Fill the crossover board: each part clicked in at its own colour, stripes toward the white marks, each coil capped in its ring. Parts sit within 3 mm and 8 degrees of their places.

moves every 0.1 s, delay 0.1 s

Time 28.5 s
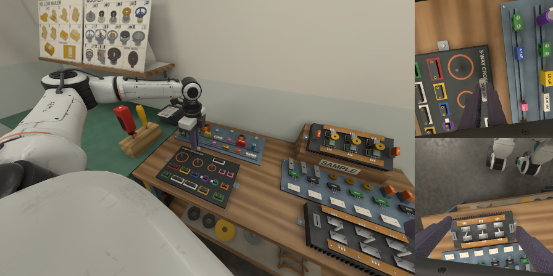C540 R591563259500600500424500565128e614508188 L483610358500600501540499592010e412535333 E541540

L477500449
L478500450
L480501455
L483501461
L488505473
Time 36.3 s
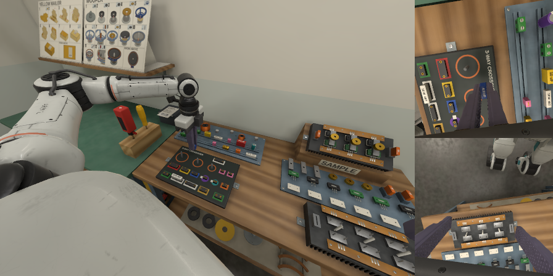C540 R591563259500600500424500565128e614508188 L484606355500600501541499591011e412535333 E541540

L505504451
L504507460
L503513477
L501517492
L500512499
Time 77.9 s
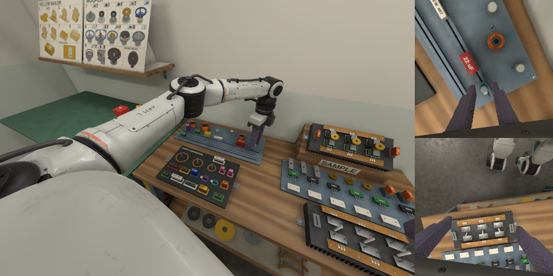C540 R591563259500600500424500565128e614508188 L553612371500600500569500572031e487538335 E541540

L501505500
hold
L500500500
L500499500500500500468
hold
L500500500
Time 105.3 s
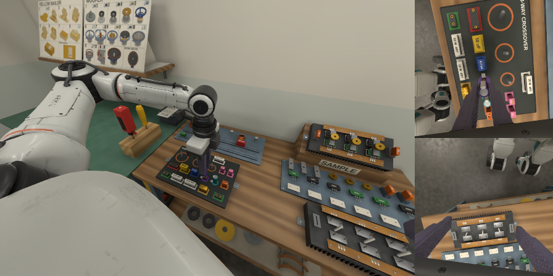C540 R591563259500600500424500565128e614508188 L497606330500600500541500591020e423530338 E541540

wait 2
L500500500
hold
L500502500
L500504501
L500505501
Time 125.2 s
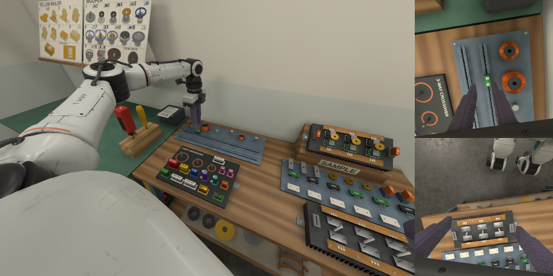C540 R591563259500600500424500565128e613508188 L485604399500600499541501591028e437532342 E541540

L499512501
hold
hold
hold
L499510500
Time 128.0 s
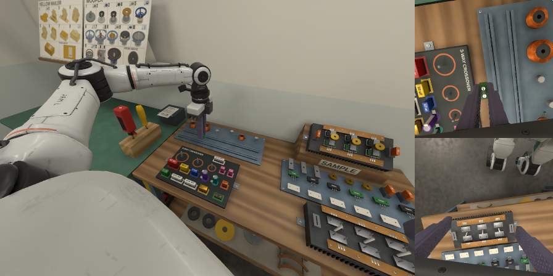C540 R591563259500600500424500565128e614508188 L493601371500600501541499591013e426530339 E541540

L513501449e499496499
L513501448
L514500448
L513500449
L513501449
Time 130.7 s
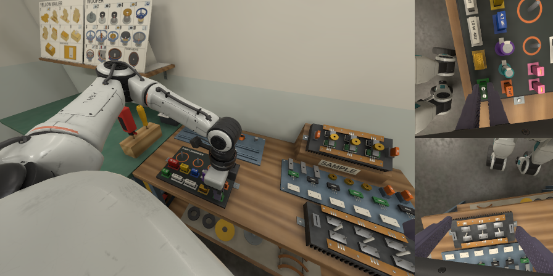C539 R591563259500600500424500565128e614509189 L509616312500600501541499591013e443531344 E541540

L499507500
L499500500
L499498500
hold
hold
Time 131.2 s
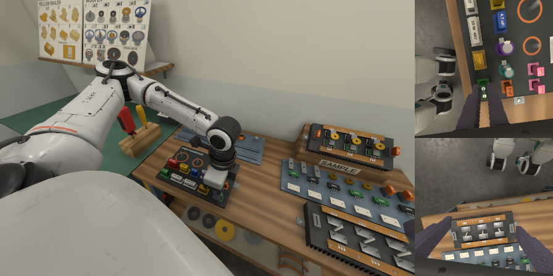C540 R591563259500600500424500565128e613508188 L509615312500600500541500591013e442530343 E541540

hold
L499498500500500500510
hold
hold
hold
L500498500
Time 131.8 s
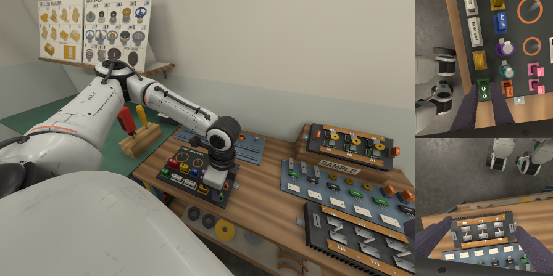C540 R591563259500600500424500565128e614508188 L509615312500600500541500591023e442530343 E541540

L501489500
L501479502
L500471509500499500500
L499469519500497500524
L498479534500497501500
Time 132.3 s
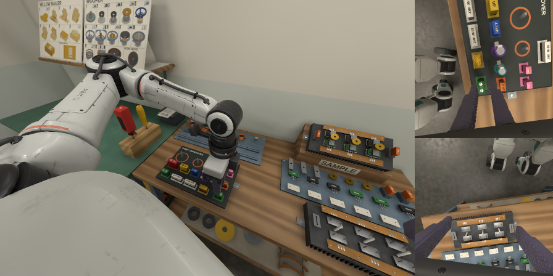C540 R591563259500600500424500565128e614508188 L509605315500600500540500592023e440527342 E541540

L498492546500497501500e485498497
L498498552500497500500
L497500553500497500500
L497501552500496500500
L498500553501496500500
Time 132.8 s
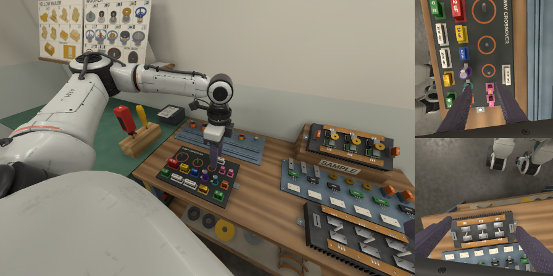C540 R591563259500600500424500565128e614508188 L507601344500600499533501594047e432527341 E541540

L498500553501497500500
L498501552501497500500
L498501552501497500500e511498502
L498500552502497500500
L499500548502497500500
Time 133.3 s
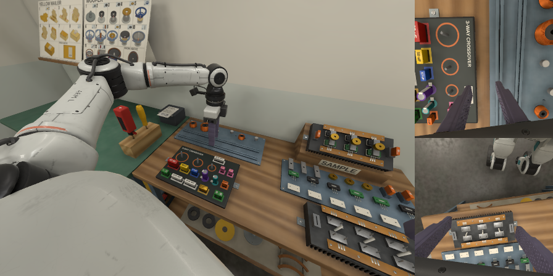C540 R591563259500600500424500565128e614508188 L506601370500600499528501596047e436528341 E541540

L499501541501497500500
L499504528501498500500
L500507515
L501506506
hold
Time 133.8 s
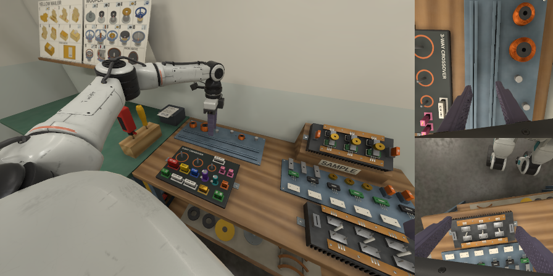C540 R591563259500600500424500565128e614508188 L505603386500600499524501597047e443530343 E541540

hold
hold
B501500499
B504500489
B511500471
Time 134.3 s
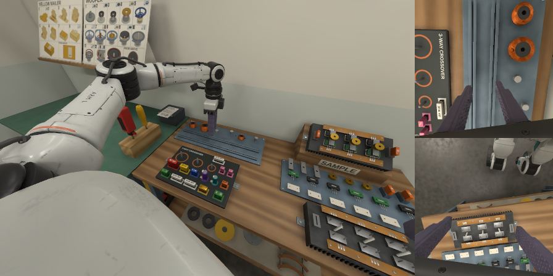C540 R591563259500600500424500565128e614508188 L505603386500600500524500597047e443530343 E541540

L502500500 B518499456
R502501500 B520499450
L502500500 B518499454
B513500468
hold
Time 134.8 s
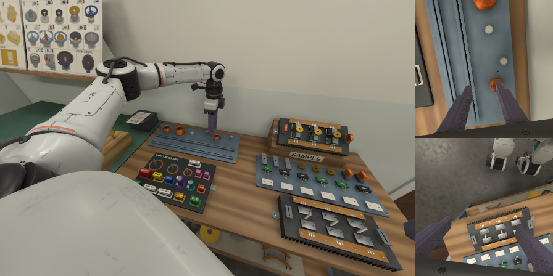C540 R591563259500600500424500565128e613508189 L505603386500600500525500597047e441530342 E541540

L497500500
L497500500
R500500500
hold
hold
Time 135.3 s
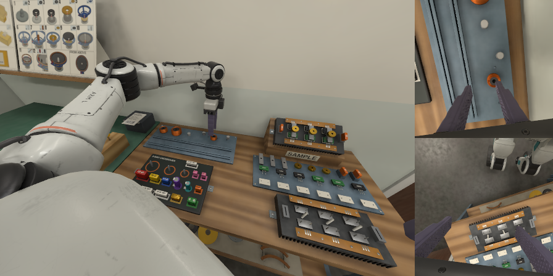C540 R591563259500600500424500565128e613508188 L505603386500600500525500597047e443530343 E541540

hold
L502496507
L505496514
L505509514
L503523510
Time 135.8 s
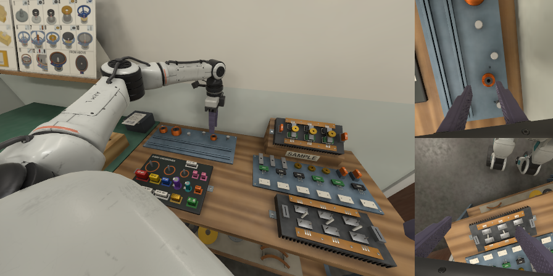C540 R591563259500600500424500565128e613508188 L506603390500600500524500597047e448531343 E541540

L502525506
L501519503
L500510500
hold
hold
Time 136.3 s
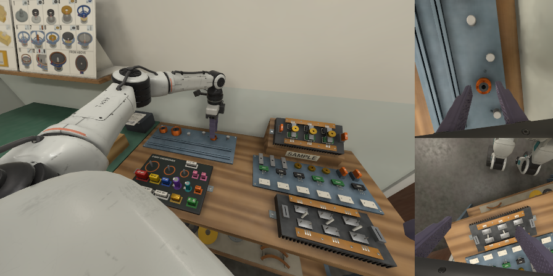C540 R591563259500600500424500565128e614508188 L507612392500600500525500597047e450535344 E541540

L500507500
L501515499
L501515499
L501509500
L500505500
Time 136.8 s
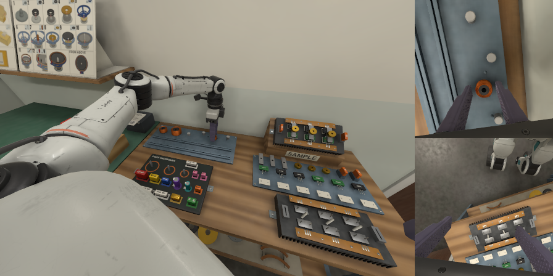C540 R591563259500600500424500565128e614508188 L507617391500600500524500597047e450537344 E541540

hold
hold
L500499500500500500460
L500499500500500500460
L500500500500500500460
hold
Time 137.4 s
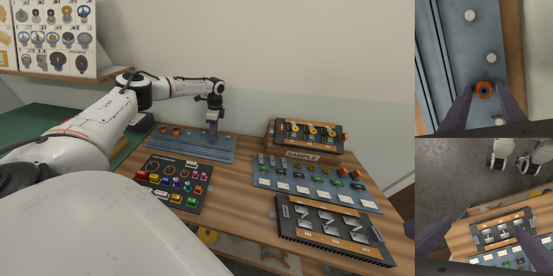C540 R591563259500600500424500565128e614508188 L507618391500600500525500597047e450538344 E541540

L500500500500500500460
L500500500500500500490
L500500500500500500490
L500500500500500500490
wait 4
L500489500e500493500
L498477498e495485499
L493469488e482484498
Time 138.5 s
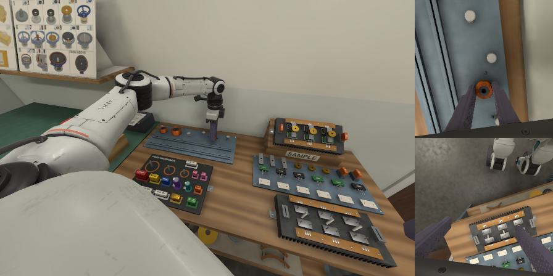C540 R591563259500600500424500565128e614508188 L507614391500600500525500597032e449535344 E541540

L487469477e469486496
L480478465e460490494
L475489456e455495491
L473496453e456499489
L473499452
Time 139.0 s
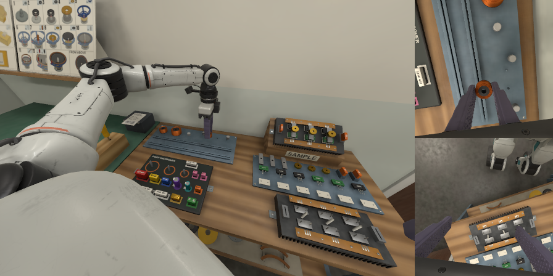C540 R591563259500600500424500565128e614508188 L499603377500600501525499597032e432530341 E541540

L473500452
L473500452
L473500451
L474501452
L477504458
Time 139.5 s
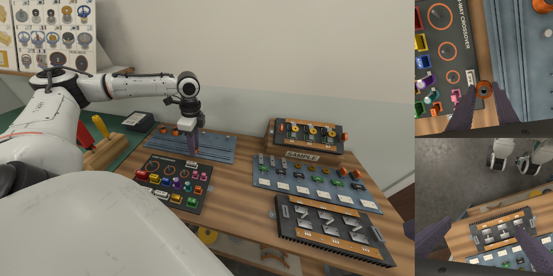C540 R591563259500600500424500565128e614508188 L484603350500600501525499597032e411534332 E541540

L481507466
L488513480
L496517493
L500512499
hold
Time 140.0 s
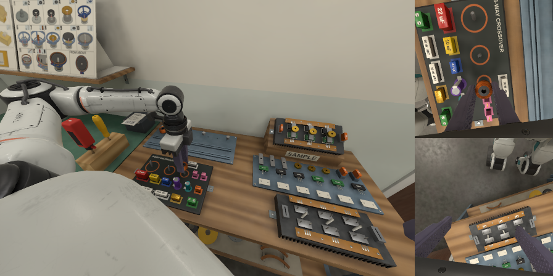C540 R591563259500600500424500565128e614508188 L476608336500600500524500597032e402538326 E541540

hold
hold
L500501501
L500504501
L500507500
L500509500
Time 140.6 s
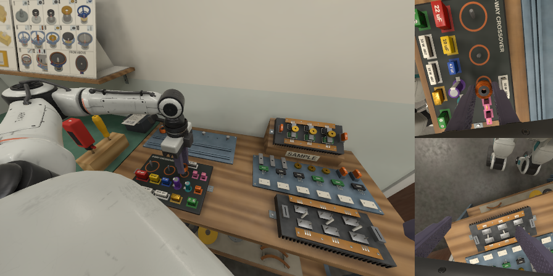C540 R591563259500600500424500565128e614508188 L476610336500600500525500597032e402538326 E541540

L500506500
hold
hold
L500506500
L500512500
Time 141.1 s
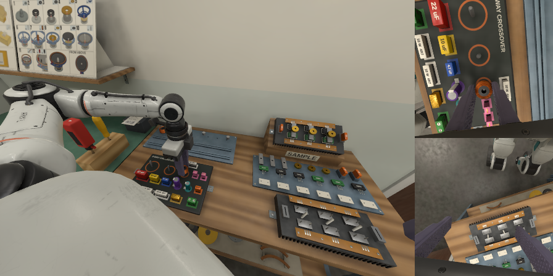C540 R591563259500600500424500565128e614508188 L476612336500600500525500597032e402538326 E541540

L500511500
L500507500
L500503500
L500501500
hold
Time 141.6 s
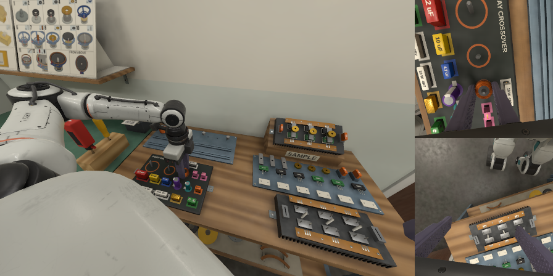C540 R591563259500600500424500565128e614508188 L476617336500600500525500597032e402539327 E541540

hold
L500500500500500500510
hold
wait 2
L500494500
L500484500
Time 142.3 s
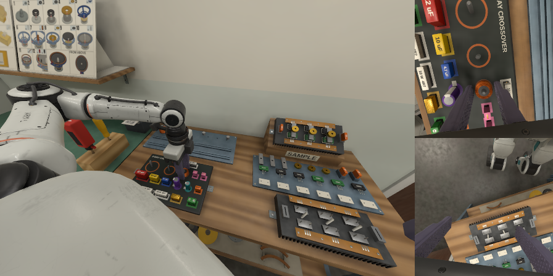C540 R591563259500600500424500565128e614508188 L476617336500600500525500597042e402539327 E541540

L501472502500495500500
L503462504500485500500
Re500500499 L511465512500479500489e512487508
L524478526500478500500
L533490536500477500500
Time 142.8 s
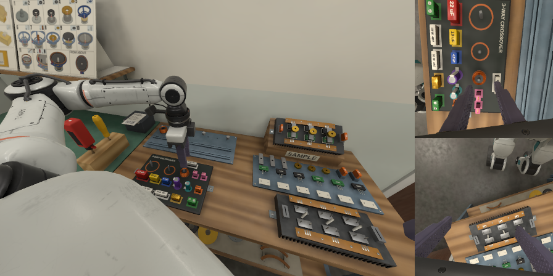C540 R591563259500600500424500565128e614508188 L480601340500600500502500600042e404536328 E541540

L536498539500477500500
L536500540500477500500
L535500540501477500500e542491516
L536501540501478500500e543491513
L536500541501478499500e544495511
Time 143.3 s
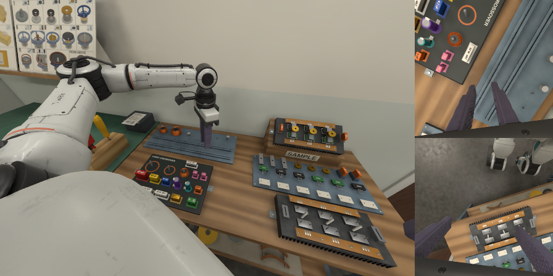C540 R591563259500600500424500565128e613508188 L501599364499600499455500589031e431528340 E541540

L535500541501477499500e545496508
L535501540501477500500
L535502539502478500500
L533504537502480500500
L528509533501480499500
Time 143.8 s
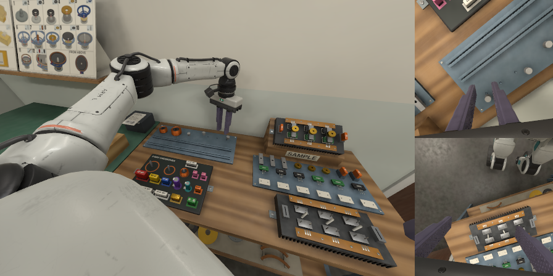C540 R591563259500600500424500565128e613508188 L518599383499600499425500566031e453528343 E541540

L520521523501479499500
L511530514502481500500
L504528507502489500500
L501520503
L500509501
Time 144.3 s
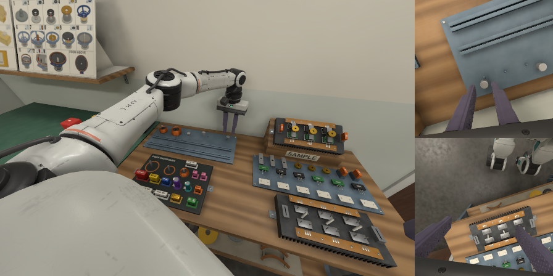C540 R591563259500600500424500565128e613508188 L526611392500600500409500541031e471537341 E541540

hold
L500500500500500500500
hold
hold
L499508500
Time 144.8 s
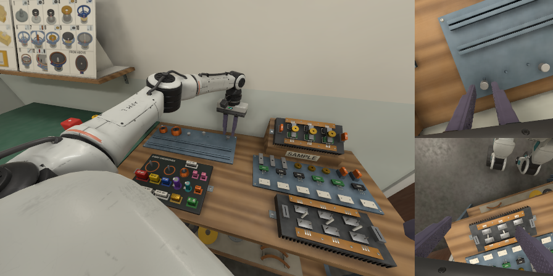C540 R591563259500600500424500565128e613508188 L526612392500600500409500541031e471537341 E541540

L498515500
L499515500
L500510500
L500504500
L500501500
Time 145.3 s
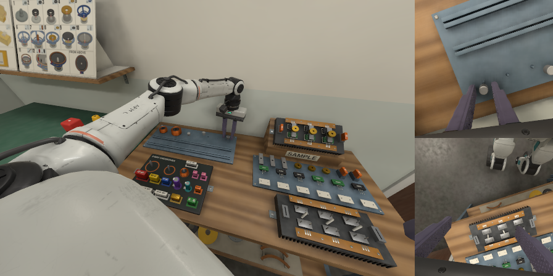C540 R591563259500600500424500565128e613508188 L526618392500600500409500541031e471540341 E541540

L500500500500500500468
hold
hold
hold
hold
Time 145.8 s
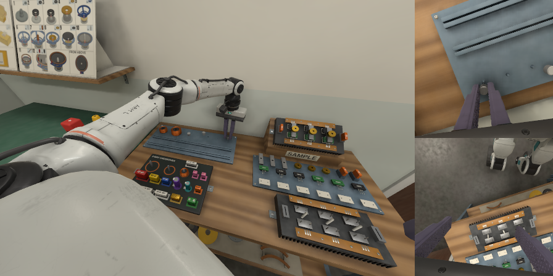C540 R591563259500600500424500565128e614508188 L526618392500600500409500541016e471540341 E541540

hold
Re500500500 L500489500e499491500
L498477498e493484501
L491469490e478479504
L482469481
L473478471
